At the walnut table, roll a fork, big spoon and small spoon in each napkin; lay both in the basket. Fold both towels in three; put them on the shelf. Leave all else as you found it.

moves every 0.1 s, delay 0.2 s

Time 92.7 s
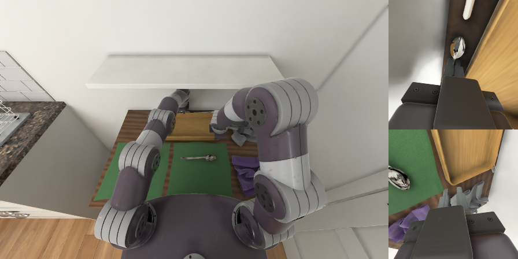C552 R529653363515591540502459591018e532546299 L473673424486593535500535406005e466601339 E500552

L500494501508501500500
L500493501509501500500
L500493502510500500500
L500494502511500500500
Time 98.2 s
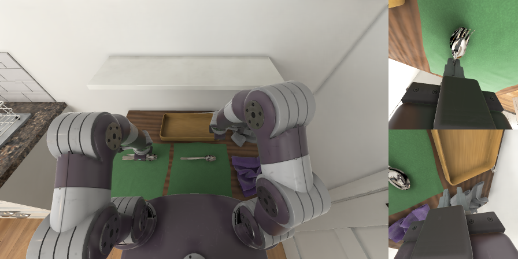C552 R529655363515591540502459591018e533547300 L428668341468592523499524403005e448556291 E500552

Re500500499 L500502499e500500504
L500501499e500501503
Le500501501
hold
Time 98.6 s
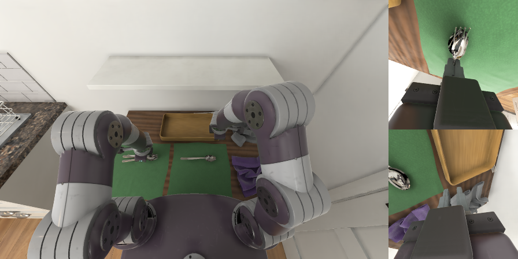C552 R529655363515590540502459591018e533547300 L428669341468592523499524403005e448557293 E500552

hold
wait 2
L501500499
hold
L501499499
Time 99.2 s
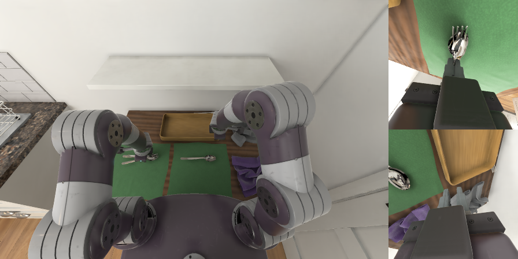C552 R529655363515591540502459591018e533547299 L428670341468592523499524403005e448557293 E500552

hold
hold
L500499499501500501513
hold
L500499499500500500500
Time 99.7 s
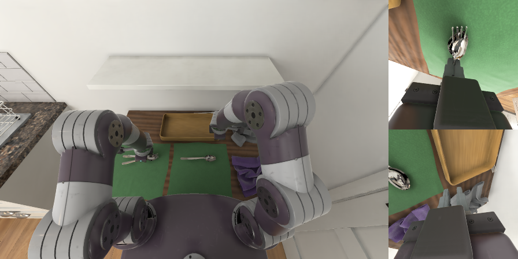C552 R529655363515591540502459591018e533547299 L428670341468592523499524403005e448557293 E500552

hold
hold
hold
Re500500499 L500495499e499494503
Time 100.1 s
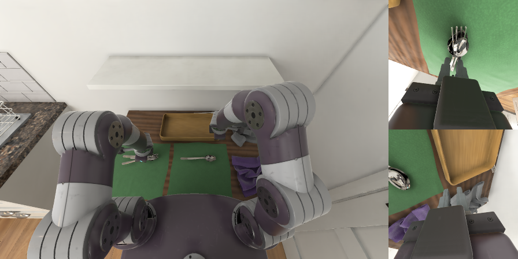C552 R529655363515591540502459591018e533547299 L428670341467592523499524403018e448557293 E500552

L499490500500500499500
L497484501500500498500
L494480502499500497500
L489479503498501496500
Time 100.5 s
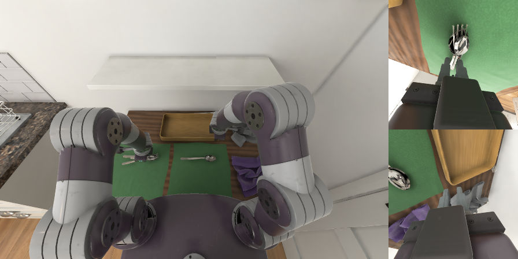C552 R529655363515591540502459591018e533548299 L428668341468592523499524403018e448555293 E500552

L483481504498501494500
L477484506497501492500
L472487507496501491500
L469489509497502490500
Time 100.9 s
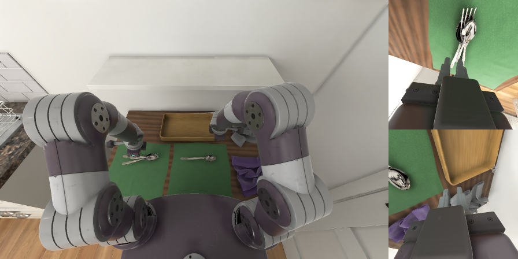C552 R529655363515591540502459591018e533548299 L423659342475594521500522402018e444546294 E500552

L468489509497502490500
L472489508498502491500
L476491507498502492500
L482493505499502494500
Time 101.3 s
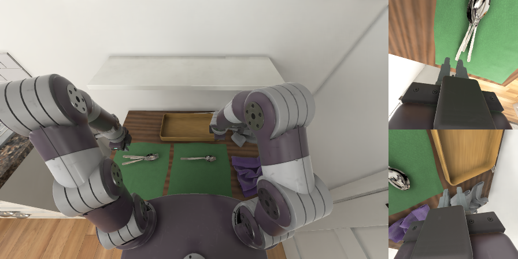C552 R529655363515591540502459591018e533548299 L410655346490598516501516401018e434543298 E500552

L488495503499501496500
L495497501
hold
hold
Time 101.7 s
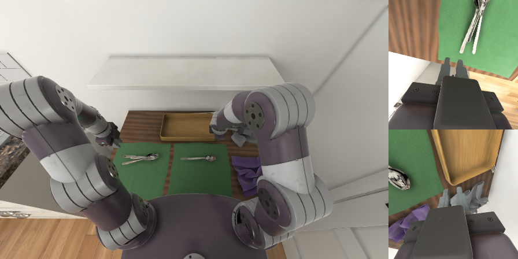C552 R529655363515591540502459591018e533548299 L402652348500599514500514401018e427545299 E500552

hold
hold
R500500503501500500500e500505498 Le502504496
R499500509503500500500e499507501
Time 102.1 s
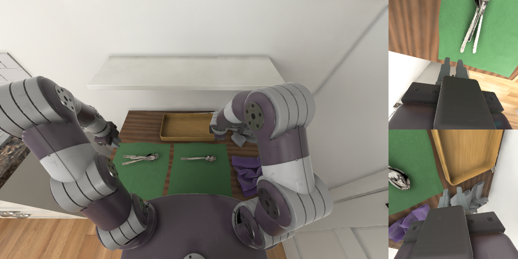C552 R529655363515591540502459591018e533548299 L401652349500599514500514401018e427546300 E500552

R497500516506500500500e498509504
R496500522508500500500e497511506 Le501501498
R495502526509500500500
R495501529510499499500
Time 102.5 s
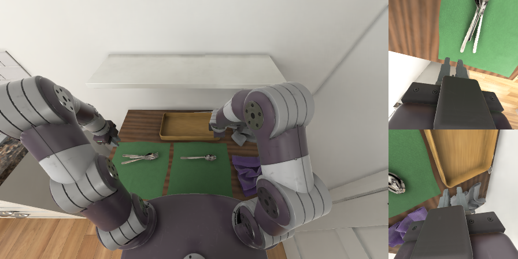C552 R528653368515589544502455589018e532548300 L401649349500599514500514401018e428545298 E500552

R495501531510499499500
R495501531510500500500
R495501530510500500500
R495501530509499500500
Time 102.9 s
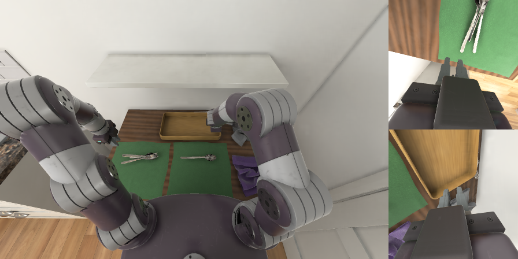C552 R526654380516582555501444583018e531555304 L401649349500599514500514401018e428544298 E500552

R495502530508499500500
R496504530507500500500
R497504530506500500500
R497504529505500500500
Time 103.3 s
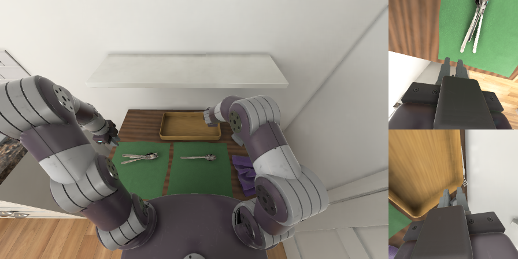C552 R524655394516574565501434575018e529563309 L401649349500599514500514401018e428544298 E500552

R498504529504500500500
R498505529504500500500
R498504527504500500500
R498503523503500500500
